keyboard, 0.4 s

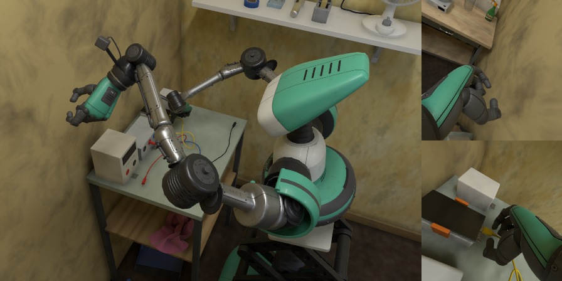R -91 1068 1284, -18 98 8, 36 -1 93, 10, tips 17 29 107, 18 65 107, 7 44 74, -10 40 66, -22 40 58. L -318 608 755, -86 46 24, 5 -39 92, 14, tips 17 -27 107, 17 -67 108, 6 -44 74, -10 -40 66, -22 -39 60. Base. Camera 1901, 4 68 73, 100 -6 0

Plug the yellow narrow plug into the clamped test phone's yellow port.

R> d6 s3 i1 e1 j3 little 0 0 1
